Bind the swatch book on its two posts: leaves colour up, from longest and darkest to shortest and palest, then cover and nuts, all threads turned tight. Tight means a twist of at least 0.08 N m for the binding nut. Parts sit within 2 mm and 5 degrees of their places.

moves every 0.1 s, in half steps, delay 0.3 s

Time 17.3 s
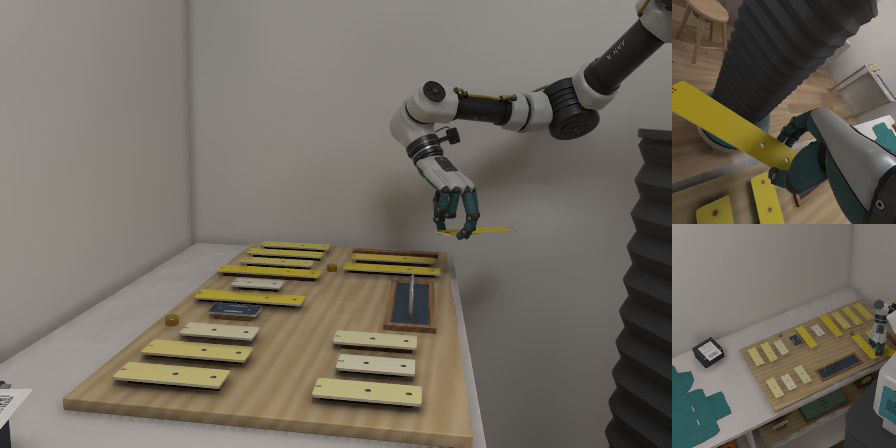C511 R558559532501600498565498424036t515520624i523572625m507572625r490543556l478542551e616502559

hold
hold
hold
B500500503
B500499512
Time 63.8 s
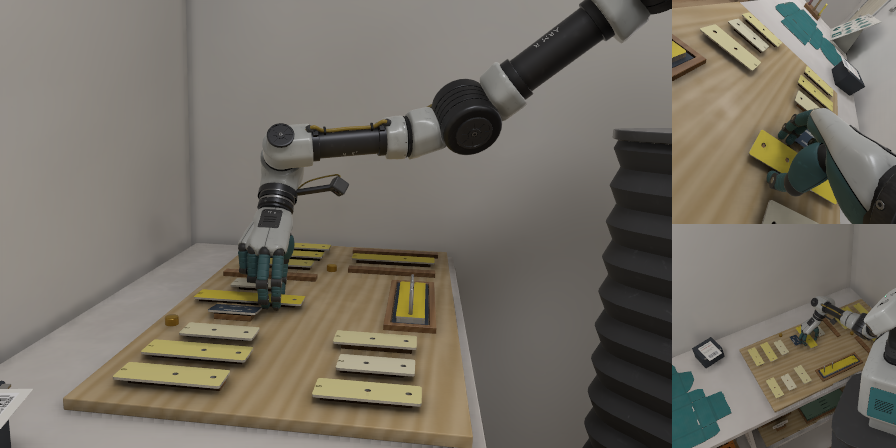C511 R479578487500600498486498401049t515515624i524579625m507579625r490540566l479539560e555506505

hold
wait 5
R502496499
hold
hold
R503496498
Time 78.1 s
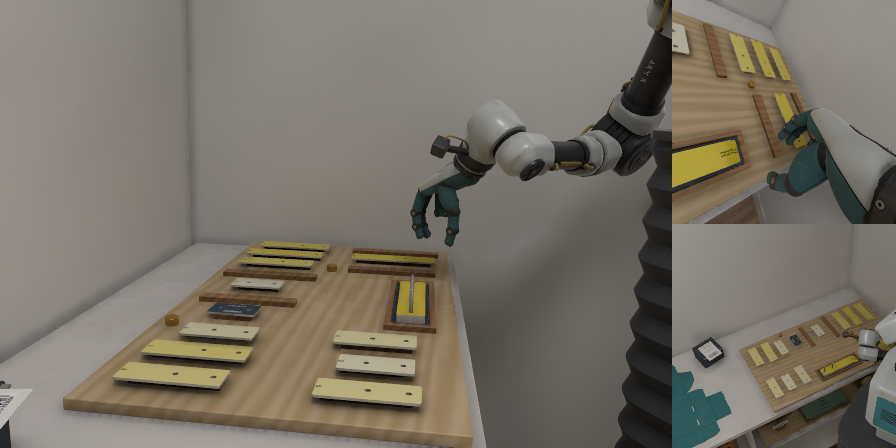C511 R547559522501600503446498584049t515515624i524579626m507578626r490540566l479539560e632515537

R497522573500552500500
R498528558501542502500
R500528541501530502500
R502524529500522500500
R503514517500514500500
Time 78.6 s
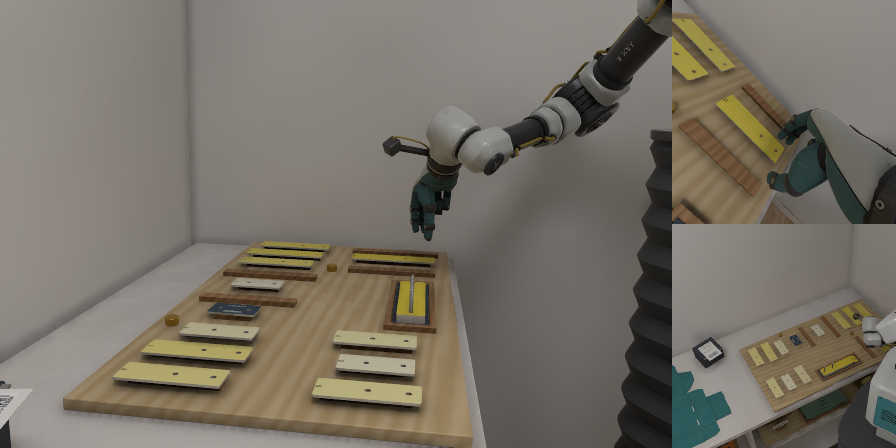C511 R545563546501600502495498600049t515515624i524579626m507578626r490540566l479539560e620499551

R502506508
R501502502500502500500
hold
hold
hold
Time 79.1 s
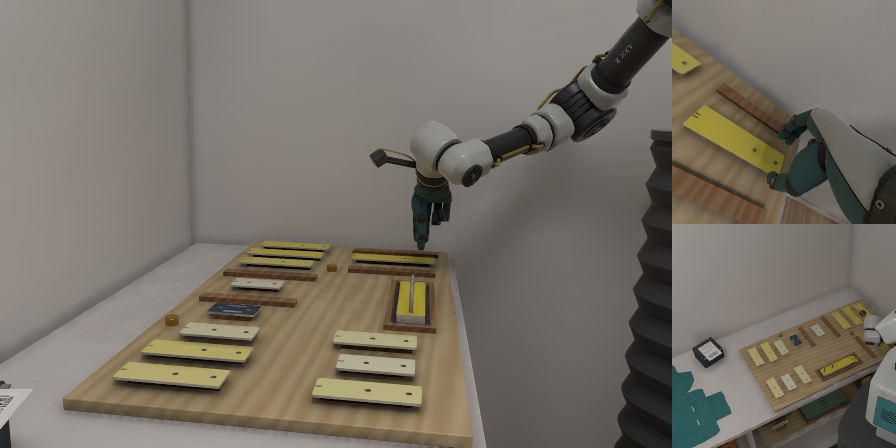C511 R546569554500600501513499599049t515515624i524579626m507578626r490540566l479539560e619502549

hold
R499514498
R499530498
R499532498503500501500
R501526497
R501518497
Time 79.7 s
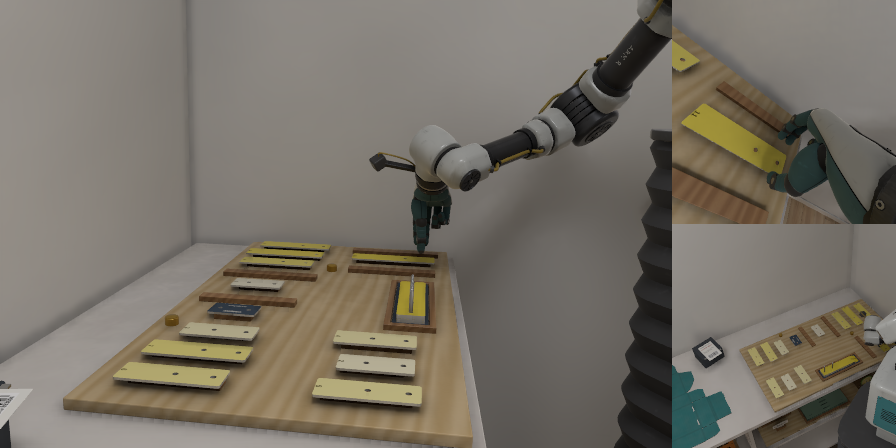C511 R546571554501600501514499599049t515515624i524579626m507578626r490540566l479539560e619504547

R501512497500500500500
R499506498
hold
hold
hold
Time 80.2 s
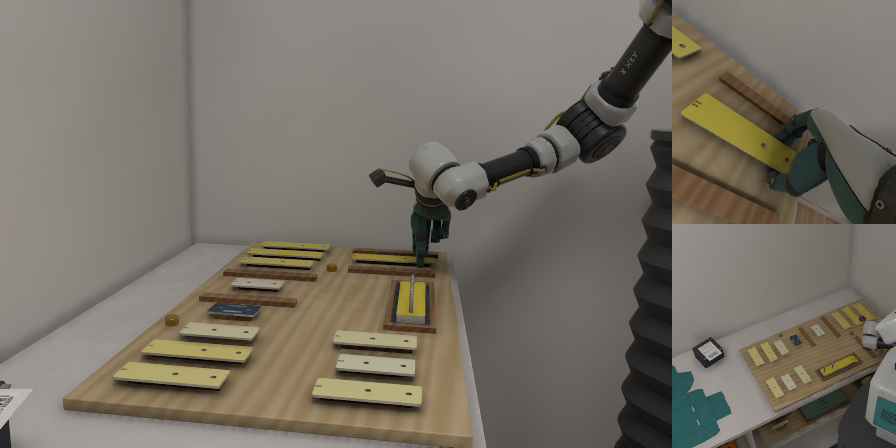C511 R546578554501600502514498599049t515515624i524579626m507578626r490540566l479539560e620511541

R501498497
Rt500505500i500495500m500494500
hold
Rt500505500i500495500m500494500
Rt500504500i500494500m500494500
Rt500499500i500494500m500499500
Rt500504500i500498500m500498499
Rt501514498i499496499m500494498r500501498l500500498
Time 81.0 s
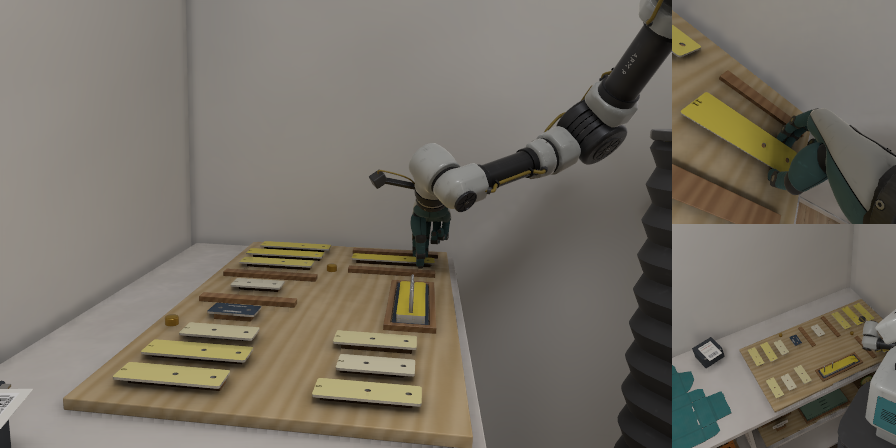C511 R546578554500600502514498599040t515518624i524574626m507573626r490540566l479539560e620512540

Rt502523495i499493498m499490497r500500497l501500497
Rt502525494i499490497m499489496
Rt502525494i499487497m499487496r500500497l501501497
R499494498t501524494r500500497
R497476495500496500500l500500498
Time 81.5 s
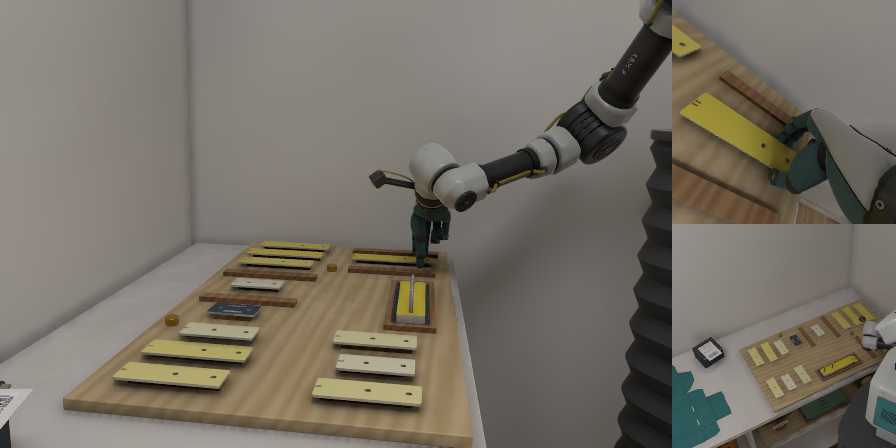C511 R546578554500600502514498599038t515519625i524572626m507572626r490540565l478539559e620512540

R491458489500488500500r500500497l500500498
R475452475499466498500
R462456461499444498500t502524494r500501497l500501498
R454460455499434498500
R453464453500432500500
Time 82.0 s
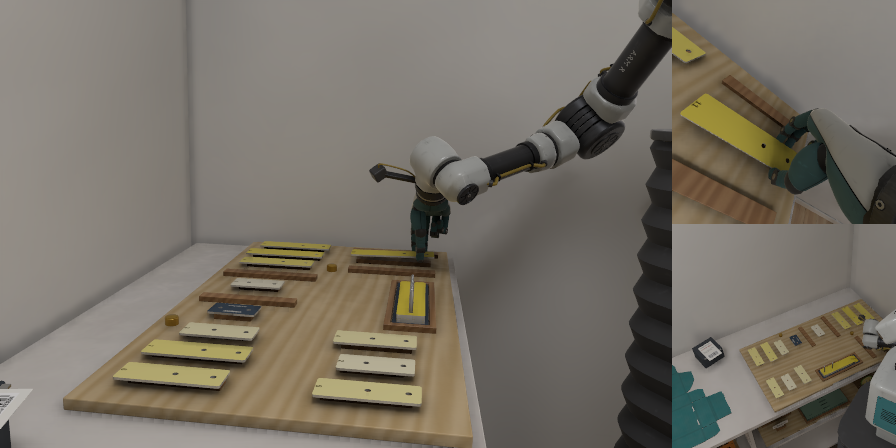C511 R545575553500600502512498599036t515520624i524571625m506571625r490540560l479540555e620509543

R455468452500434500500r500501499l500501498
R456472454499436498500
R455478452499434498500
R457482451497434499500r499501499
R459484452497432499500
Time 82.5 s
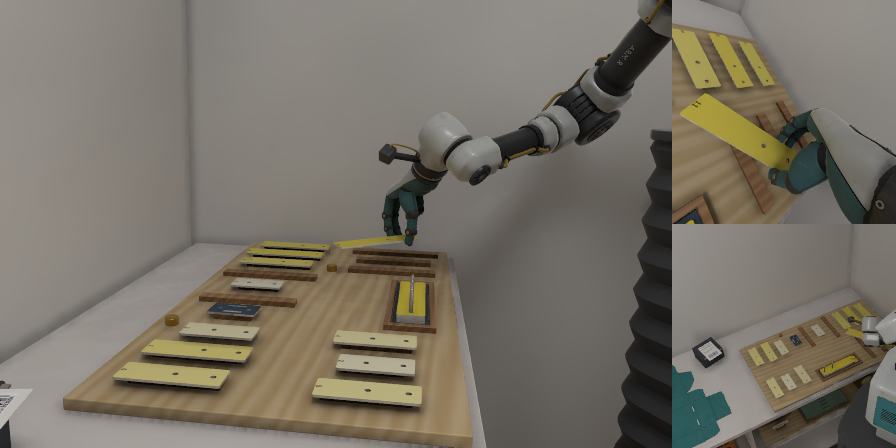C511 R535565543501600502459498591036t515520624i524571625m506571625r490541557l478541552e620503548

R463488454500434500500
R465494458500434500500
R469496460499436498500
R473496460496434497500
R479498462496434497500
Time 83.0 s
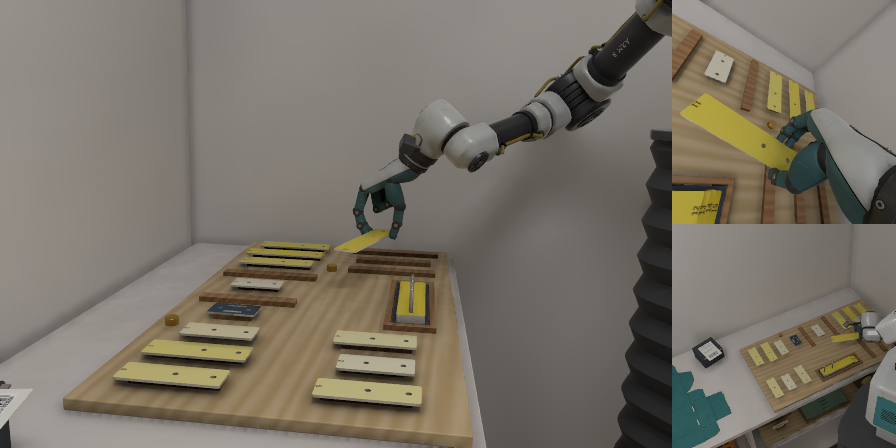C511 R522560529501600502410500543036t515520624i524571625m506571625r490542556l478542551e616497552

R484498468497436499500
R491498471497438499500
R500498475499440498500
R503496477500442500500
R511498482498444501500
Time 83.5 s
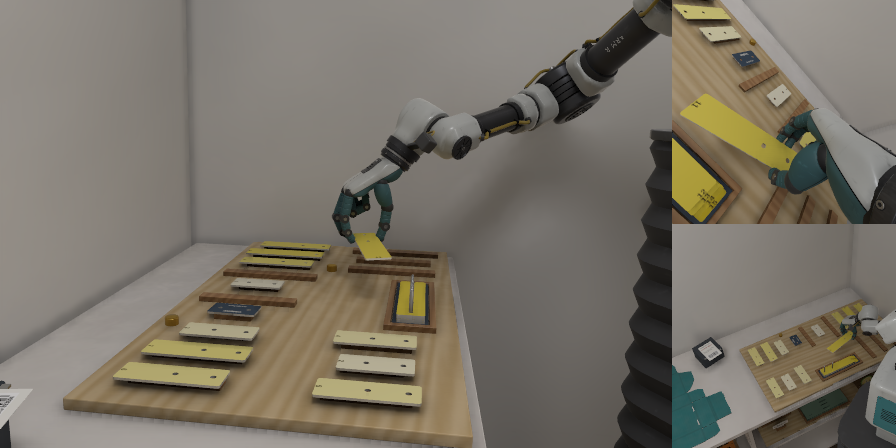C511 R515559519502600501402503483036t515520624i524571625m506571625r490542556l478542551e611494553

R516496484498442501500
R523496487498440501500
R529496491499440498500
R536496494499438498500
R539494496497434499500
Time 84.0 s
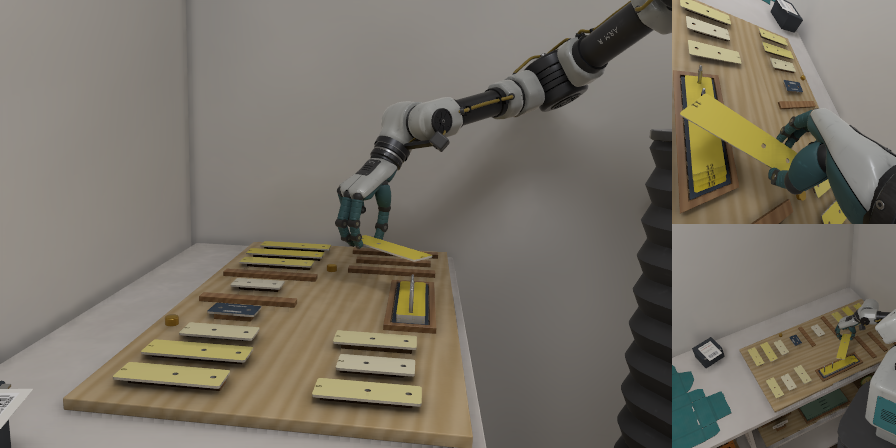C511 R517560514502600501425502434036t515520624i524571625m506571625r490542556l478542551e606488554

R543494499496434500500
R547496501497434499500
R549496505498432501500
R551496508497432499500
R552496510499434498500
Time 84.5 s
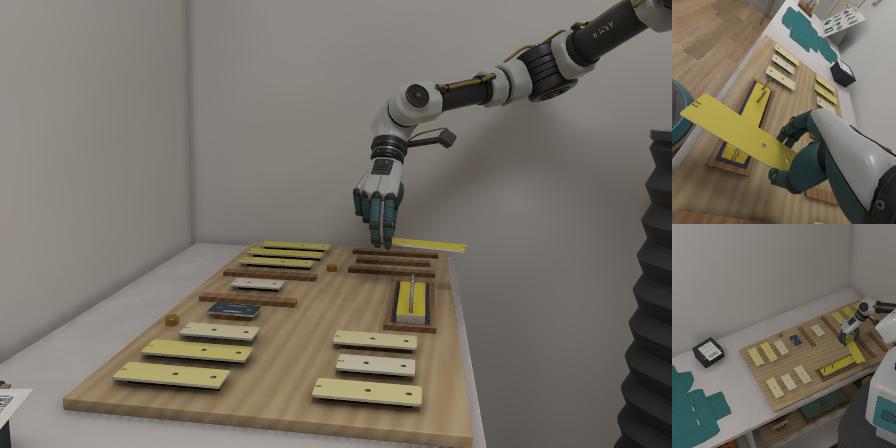C511 R526559513501600500475501403036t515520624i524571625m506571625r490542556l478542551e602484554

R552498510500434500500
R552498510500432500500
R550498511500434500500
R544498512500442500500
R538498511501450497500
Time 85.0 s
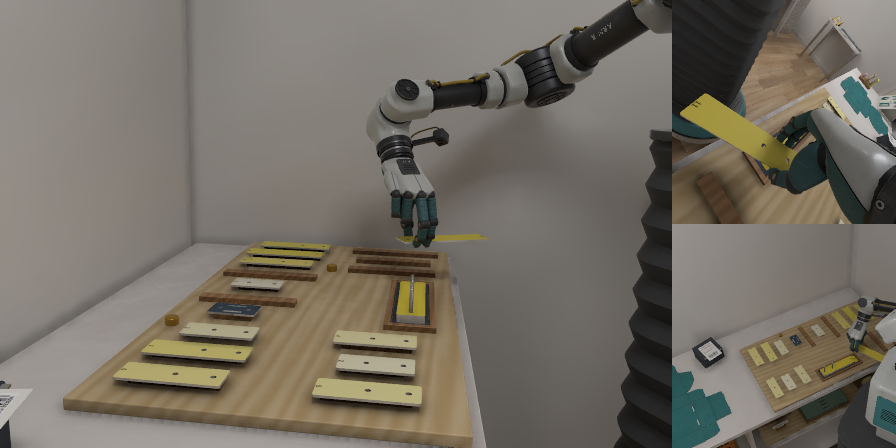C511 R539559516500600499537499407036t515520624i524571625m506571625r490542556l478542551e600487552

R529498507501460497500
R520498503500472500500
R513496502500482500500
R507496501502490499500
hold
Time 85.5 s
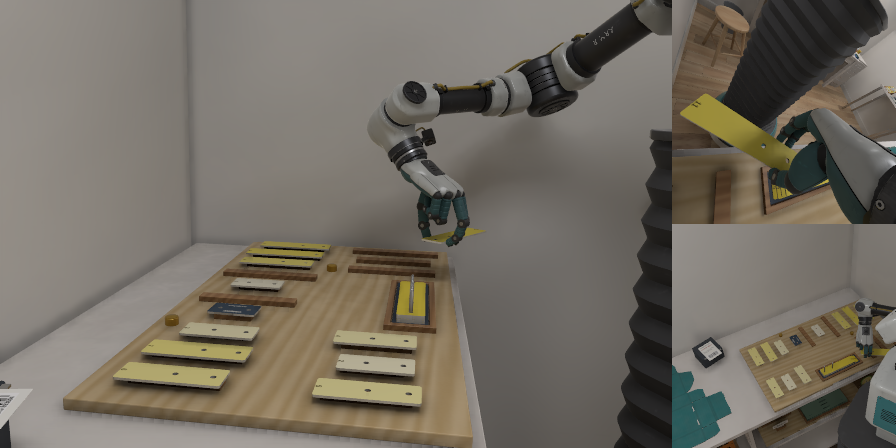C511 R550559519501600498578498437036t515520624i524571625m506571625r490542556l478542551e601492550

hold
hold
R502498499
B500500501
B500499508
R501496497 B500497522
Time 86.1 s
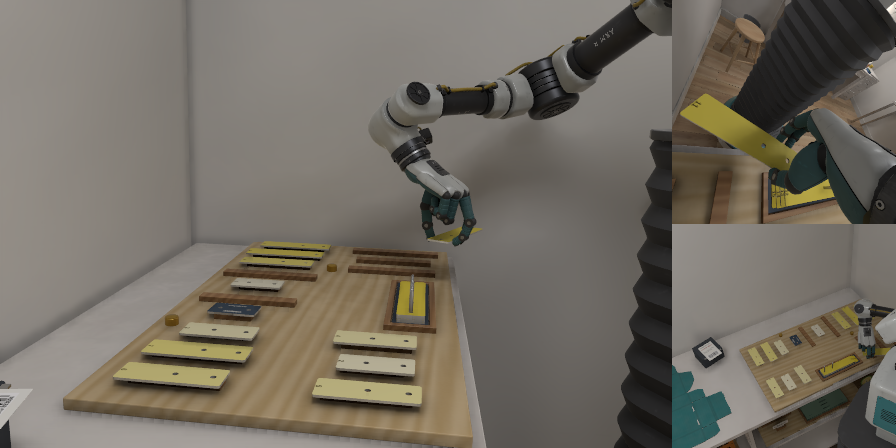C511 R551559519502600499583498445036t515520624i524571625m506571625r490542556l478542551e602493550

B499495538
B499493551
B500491560
B500491567
B500491569
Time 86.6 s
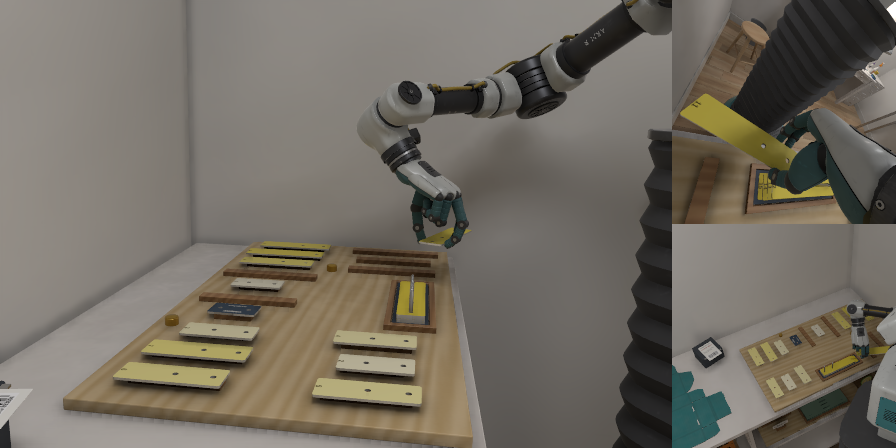C511 R545559512502600499588498452036t515520624i524571625m506571625r490542556l478542551e595492548

B500491567
R503496496500500500500 B499492561
B499493552
B500494539
B500496524
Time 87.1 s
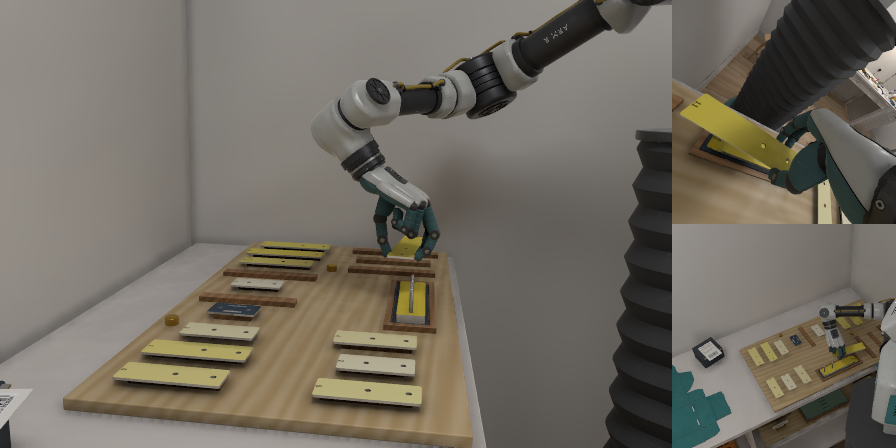C511 R529559488502600500597498476036t515520624i524571625m506571625r490542556l478542551e568493535

B500499510
hold
hold
hold
hold
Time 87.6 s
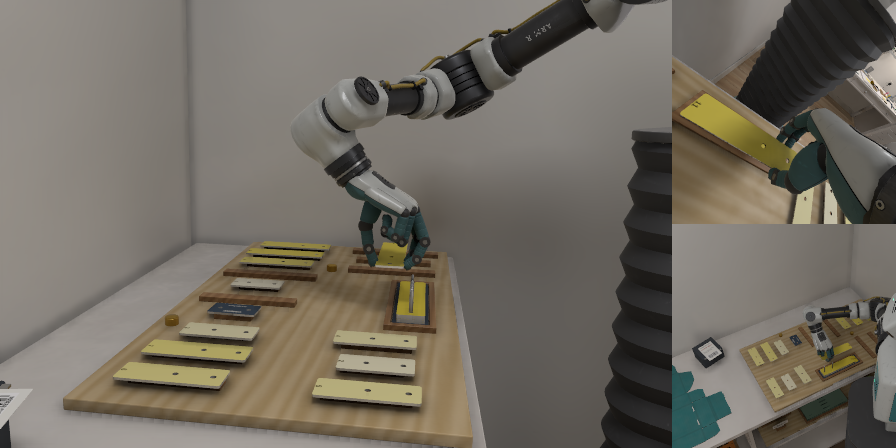C511 R524559477502600500599498486036t515520624i524571625m506571625r490542556l478542551e556493526

hold
Rt503525494i498487497m500488497r500501500
hold
hold
R505496497
